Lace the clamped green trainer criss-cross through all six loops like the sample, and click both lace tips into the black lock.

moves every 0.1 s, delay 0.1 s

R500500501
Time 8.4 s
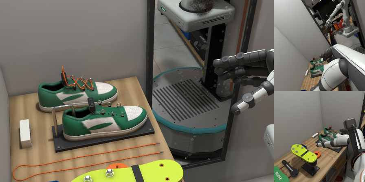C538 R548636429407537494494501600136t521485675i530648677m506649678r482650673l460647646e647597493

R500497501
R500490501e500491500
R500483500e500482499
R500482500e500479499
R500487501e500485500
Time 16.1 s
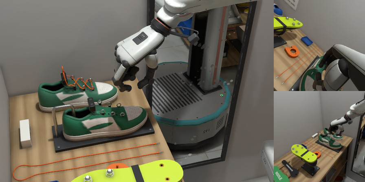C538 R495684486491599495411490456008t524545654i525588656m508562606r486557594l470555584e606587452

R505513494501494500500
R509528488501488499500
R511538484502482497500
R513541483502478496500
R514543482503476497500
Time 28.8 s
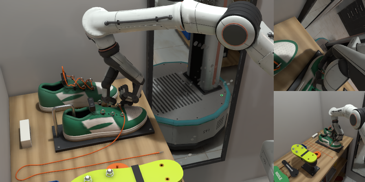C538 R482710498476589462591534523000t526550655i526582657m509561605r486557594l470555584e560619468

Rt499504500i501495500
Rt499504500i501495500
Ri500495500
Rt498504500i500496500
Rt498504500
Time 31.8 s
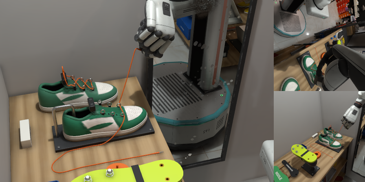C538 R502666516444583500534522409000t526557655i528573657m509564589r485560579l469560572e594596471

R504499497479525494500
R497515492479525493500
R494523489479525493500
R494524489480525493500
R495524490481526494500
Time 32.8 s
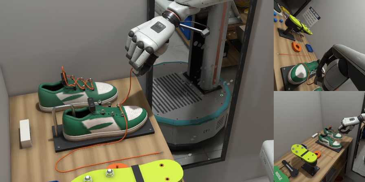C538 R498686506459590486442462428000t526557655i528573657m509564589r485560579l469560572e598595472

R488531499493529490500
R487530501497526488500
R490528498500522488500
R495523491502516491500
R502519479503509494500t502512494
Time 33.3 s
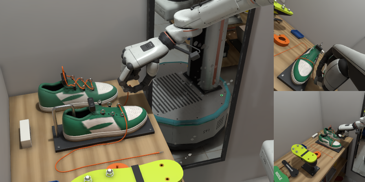C538 R492705505475597493408474471000t526557655i528573657m509564589r485560579l469560572e597593465

R507515470
R509511470502501500500
R508506476
R505502486
R502500495
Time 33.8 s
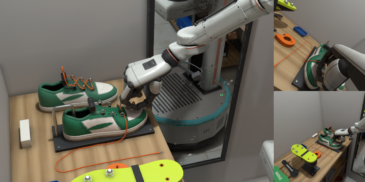C538 R495710493477597497407477473000t526557655i528573657m509564589r485560579l469560572e601590458

Rt502510494i501492495
Rt502506496i500495497r500501499
Rt502505497i500496498
hold
R500499499
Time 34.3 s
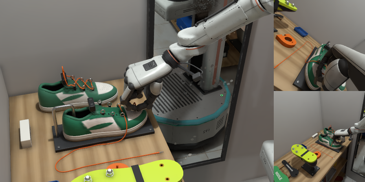C538 R495710492477597496407477473000t526556655i527573657m509564589r486561579l469560572e601590459

Rt501506497
R500499500
R500499500
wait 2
R500502499
R500504499
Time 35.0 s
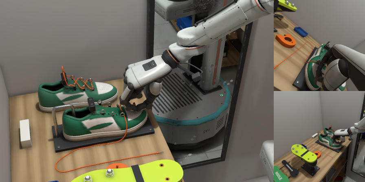C538 R495710492477597496407477473000t526556655i527573657m509564589r486561579l469560572e600590459

R501505498
R501505498t501504498i500497499
Rt500501499i500499499
Rt500499500i500501500
Rt500498500
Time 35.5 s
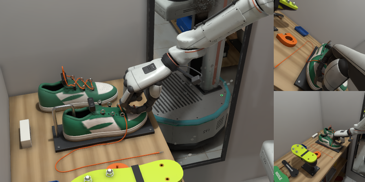C538 R495713492477597496407477473000t526556655i527573657m509564589r486561579l469560572e599590459

Rt500498500i500502500
Rt500497500i500503500
Rt500494500i499508500m500498504r500498503l501498503
Rt499494500i499509500m500499506r500498505l500498505
Rt499497500m500499511r501495507l501497508
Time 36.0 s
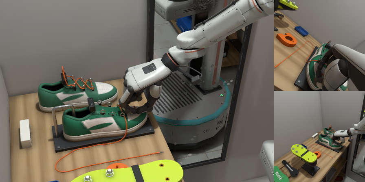C538 R495712492477597496407477473000t526551655i526579657m509563591r486560581l469558573e599590459

Rm500499509r500498508l501498507
R500499501m500501506r500500506l500500504
R499499505t499500500m500500503r500501505l500500502
R498498509m500500503r500500503l501500502
R497498511m500500503r500500503l501499503
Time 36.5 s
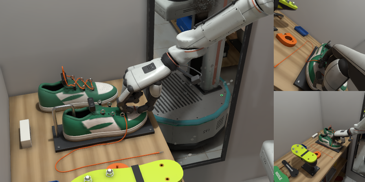C538 R495712493477597496407477473003t525549655i526584657m509563601r486558590l469557581e599590460

R497498510m500500503r500500503
R499499506
R500499502
Rm500500501
hold
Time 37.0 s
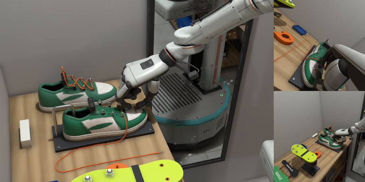C538 R493712497477597496407477473003t524549655i526584657m509562605r486557594l470556584e598592462

hold
R502501500500500501500
R503503501t500503500i500497500
Rt500505500i500495500
hold
Rt500504500i500496501
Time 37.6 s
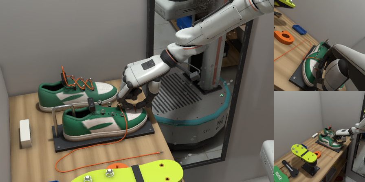C538 R494713497476597496407476473000t524553655i526581656m509562605r486557594l470556584e598592462

Rt500503500i500496501
Rt500504500i500496501
R501502499t500504499i500495500
Rt500502498i500497499r500500499
Rt502509495i502491495m500500497r500500496l501500498
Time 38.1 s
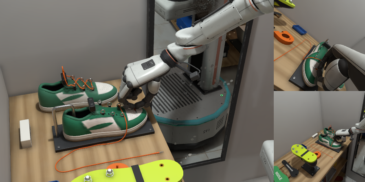C538 R494712497476597496407476473000t524557655i526576656m509562605r486557594l470556584e598592462

Rt502516491i503485491m500499495l501501496
Rt503518490i504483490r500500496
Rm500500495r500500496l501501496
Rm500500495r500500496l501501497
Rt503518490r500500496l501501497
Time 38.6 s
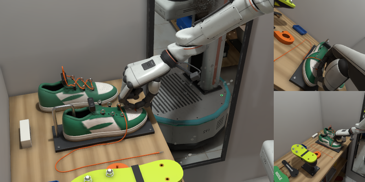C538 R494713497476597496407476473000t524558654i526576656m509561598r486557587l470557579e598592462

R499500500m500500496r499501496l500501497
R497492503m500500496r499501496l500500497
R492483507m500500496r499501496l500501497
R485479509501504503500i504482489m500501496r500501497l500501497
R478482508502507505500
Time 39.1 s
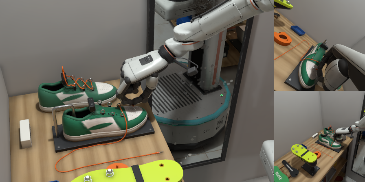C538 R491708499475597497407475474000t524558654i526576656m509561592r486558582l469558574e598591462

R474485503503510507500m500502498r500502498l500501498
R474489497503512508500
R482494485503511508500
R490499477503509507500t504519489m500501499r499502499
R494504478502505504500
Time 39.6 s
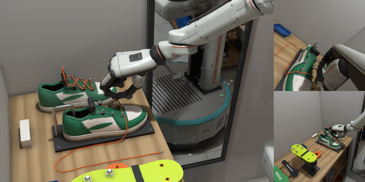C538 R478702498464593507407465490000t524558654i526575656m509563590r486560580l469560572e598590458

R495508485
R496505493
R499502497
hold
hold
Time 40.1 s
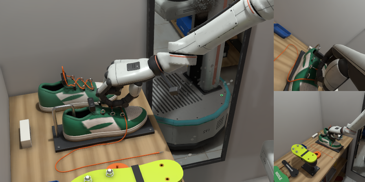C538 R476705493462592509408463492000t524558655i526575656m509564589r485561579l469560572e597590455

hold
R501499500
hold
R501498499500498500500
R502498497500497500500
R502500495499498500500
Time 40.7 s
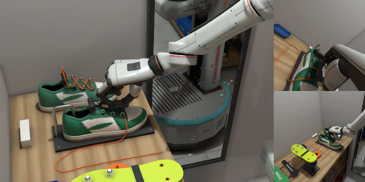C538 R476704492462592508408463490000t524558655i526575657m509564589r485561579l469560572e597590455

R502501494497499500500
R502502493495500499500
R502502493493500499500
R502502493491500499500
R502502495491500499500
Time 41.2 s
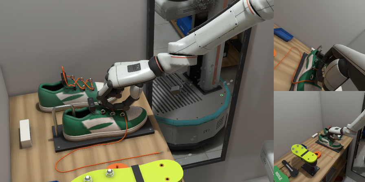C538 R477706488463593500407463492000t524558655i526575657m509564589r485561579l469560572e596591456

R501500497494500500500
hold
hold
hold
Rt503518490i503483490
Rt502510494i502490494m500500503r500498503l501499502
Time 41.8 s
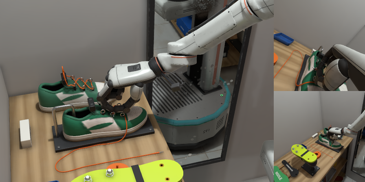C538 R477706487463593493407463495000t524558655i526575657m509564589r485561579l469560572e595591457

Rt501498498i500502498m500498509r500498505l501498506
Rt500491501i498509500m500496513r500497512l501497511
Rt500491501i498510501m500499507r500498511l501497509
Rm500500503r500499507
Rt500495500i499502500m499500503r500500503l500500502
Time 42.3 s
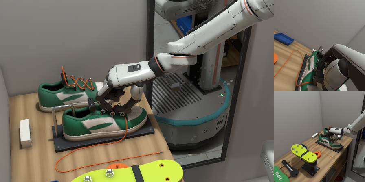C538 R477706487463593493407463495001t524551655i525584657m509561600r486557592l470556583e595591457

Rm499500503l500500501
R501498500m500500503
R502491500t501498501m500501503
R502486501
R502489501t500501500
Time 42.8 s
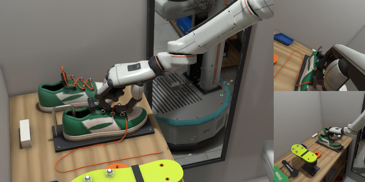C538 R477704487463593493407463495005t524547655i525585657m509561604r486558593l469556584e597590456

Rt500502500
hold
hold
R503499493506499503500
R505498486512498505500
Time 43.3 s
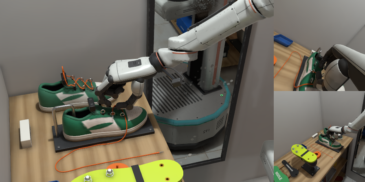C538 R477702487462592496408461493004t524549655i525585657m509562605r486558593l469556584e598590455

R506498483514498507500
R505501485514498507500
R503507489513498507500
R500511493512499507500
R498513498507500504500
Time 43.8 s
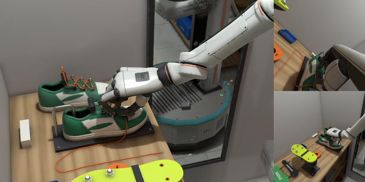C538 R478704481450585518414454480003t524549655i525585657m509562605r486558593l469556584e601588451

R497513500
R498508501
hold
hold
hold
hold
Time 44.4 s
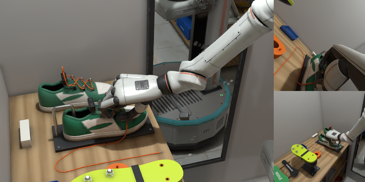C538 R477707482450584519414453479003t524549655i525585657m509562605r486558593l469556584e597589452

R500499501
R499498501t500502500i500497500
Rt500504500i501495500
Rt500504500
Rt500504500i501495500
Rt499504500i500495500
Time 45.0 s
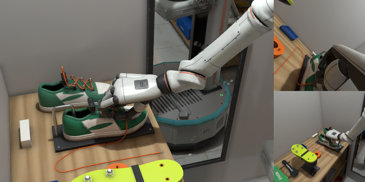C538 R476707482450584519414453479000t525552655i526581657m509562605r486558593l469556584e597589452

Ri500495500
Rt499504500i500495500
Rt500504500
R500499500500499500500t500505499
R502498496496497499500t500504497i501495497m500500499r500500499
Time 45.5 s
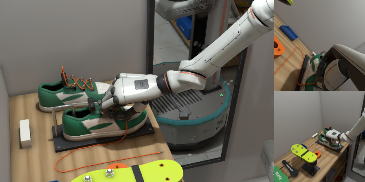C538 R477707482450584519414453479000t525556656i526575657m509562605r486558593l469556584e597589452

R503498492491495498500t501508495i502491495m500500496r500500496l501501496
R505498490488494497500t501509495i502490494m500500495
R507497489489494497500t501506497i501494497m500500495r500500496
R513488488493496498500m500500495r500500496l501501497
R518479487497497500500t501505497i501495497m500500496r500501496l501501497
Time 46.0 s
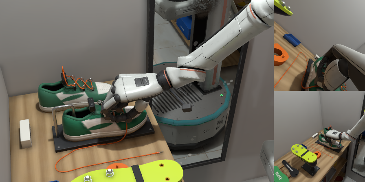C538 R479706476452588501414453479000t524557655i527574657m509562599r486558589l470557580e600589453

R519474494499494503500m500500496r500501496l501501497
R518473502499489506500t501507497i501493497m500500496r500501496l500501497
R516472506499483509500t501508496i501492496m500500496r500501496l500501497
R516472506500477511500t502509495m500500496r500501496l500501497
R517471506503472511500t502510495i502491495m500501496l500501497
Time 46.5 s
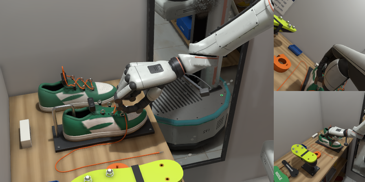C538 R488691473444582489426444463000t524557655i527573657m509562593r486559583l469559575e607587453

R517470506507469509500t502511494i502491494r499502498
R515471505510469507500i502490494m500502498
R514472503512469506500r499502499
R514473503515469506500r500501499
R514473502517471506500
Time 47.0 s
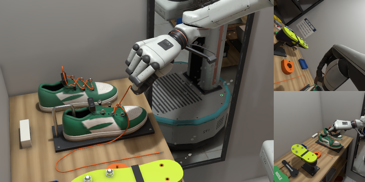C538 R497675475444578472468448421000t524557655i527573657m509564589r485561580l469559573e603589460

R513474500518472505500
R513475500519472505500
R513478501520473505500
R512484501520473505500
R506501500521473505500
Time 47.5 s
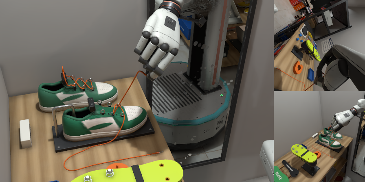C538 R505663476451583474517480403000t524557655i527573657m509564589r486561580l469559572e601589458

R500518500521474505500
R497526500521474505500
R497526500521474505500
R497527500521474504500
R498528501521473503500
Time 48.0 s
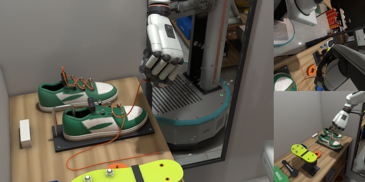C538 R505673477454587483558516420000t524557655i527573657m509564589r486561580l469559572e597590457

R498528502520473503500
R497529502519472502500
R494530502517471500500
R491532501515471498500
R488533501513472495500
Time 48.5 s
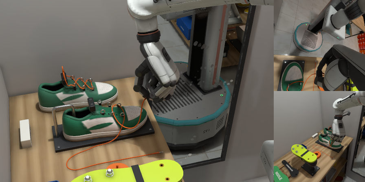C538 R503691480459591490589538476000t524557655i527573657m509564589r486561580l469559572e589592452

R487531502511474493500
R488528506509478492500
R491523511507484492500
R492518522504491495500
R491514531
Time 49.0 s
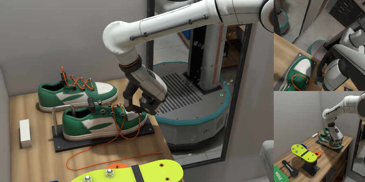C538 R498706484477597491595525520000t524557655i527573657m509564589r486561580l469559572e574601453

R492509531i502491495
R494505525i502490494
R497502513
hold
hold
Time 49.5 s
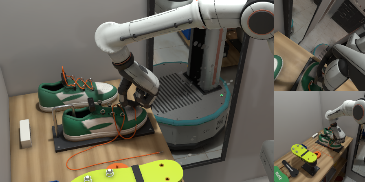C538 R494710497477597491595524521000t524557655i527573657m509564589r486561580l469559572e570606458

R501499499t502508495i501493496
R501500500t502505497i501496498r500501499l500500499
R501503500
R501507500t501504498i500497499
R501505500t500502499i500499499r500499500l500500501
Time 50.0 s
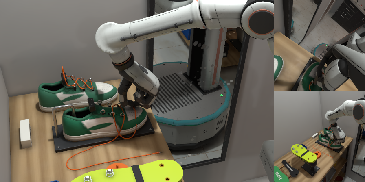C538 R494711497477597492595524521000t525557655i527573657m509564589r486562579l468559572e570606458

Rt500499500i500501500
hold
R501500500t500497500i500502500l501500500
Rt500497500i500503500m500500501r500500501l501500501
Rt500492500i499509500m500497505r500500505l501499502
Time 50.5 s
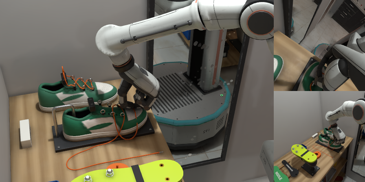C538 R494713497477597492595524521000t525555655i527575657m509564589r486561580l468559572e569606458

Rt500491501i499509500m500499508r500498505l502496505
Rt500493500m500499508r500497509l501497508
Rm499500509r500498507l500499506
R501499499m499500503r500500505l500500505
R502498495t499500500m500500503r500500503
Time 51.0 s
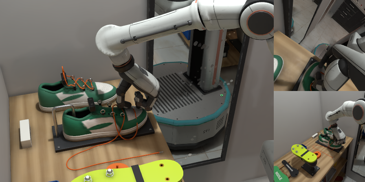C538 R494713497477597492595524521006t525546655i526584657m509562600r486558590l469556581e570606458

R504498490t500502500m500500503r500500503l501500502
R504498488t500503500m500499505l501500502
R503499488t500503500i499500500m500500503r500499502
R503500493m500500502l500499502
R502500497
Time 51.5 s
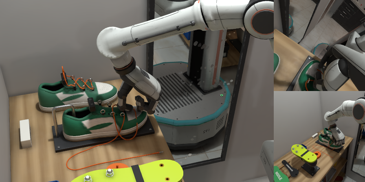C538 R495712492477597492595524521003t524549655i525584656m509561604r486557593l470556584e571604455

R501499500
hold
hold
hold
hold
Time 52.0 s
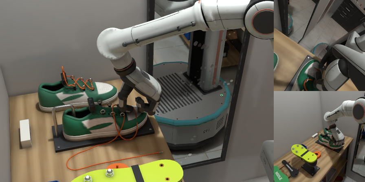C538 R496712492477597492595524521002t524549655i525584656m509561605r486557594l469555585e571604456

hold
R502501499i499500501
R502503498t500502500i500498501
Rt500505500i500496501
R501502499i500496501
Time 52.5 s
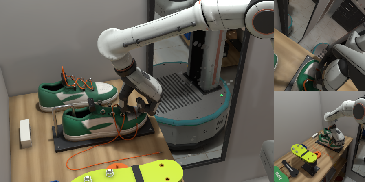C538 R496712492477597492595524521000t524551655i526582656m509561605r486557594l469555585e571604455

Rt500504500i500496501
Rt500504500i500496501
Rt500504500i500496501
Rt500504500i500496501
Rt500502499i500499500l501500499
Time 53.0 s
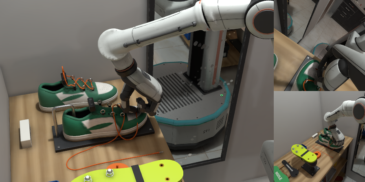C538 R496712492477597492595524521000t524557655i526576656m509561605r486557594l469555585e571604455

Rt501509495i501492496m500500497r500501497l501501497
Rt502515490i503486491m500500495r500500496l501501496
Rt503518489i504483490r500500496l501501496
Rm500500495r500500496l501501496
Rt503517490m500500496r500500496
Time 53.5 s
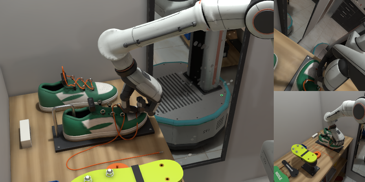C538 R496713492477597492595524521000t525558654i526576656m509562600r486557589l470556580e571604455

Rm500500496r499500496l500501497
Rm500500496r499501496l500501497
R500500498m500500496r500501496l500501497
R499490493m500500496r500501496l500501497
R498480487499500500500m500500496r500501496l500501497
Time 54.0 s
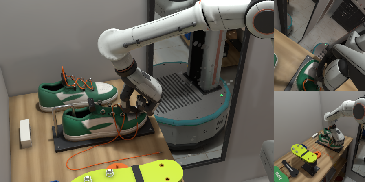C538 R496711490477597492595524520000t525558654i526576656m509562593r486558583l470558575e572603455

R491477483497501504500
R483482483494502509500t503518490m500502498r499502498l500501498
R480487484491502512500
R480489486490502514500
R481490489490502515500i504482490m500501499r500502499
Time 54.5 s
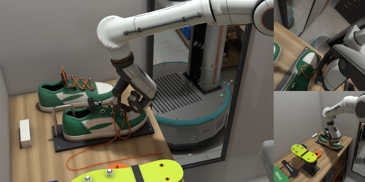C538 R486702481461590482590542514000t524558654i526576656m509564590r486560580l469560572e576600453

R480492492490501516500
R477495502491500515500
R476499512493500513500t503519489i504482489
R478501513496500508500
R483503509
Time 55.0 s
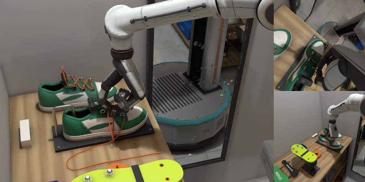C538 R472700482441576472578562506000t524558655i526575657m509564589r486561579l469560572e577600457

R490502505
hold
hold
hold
hold
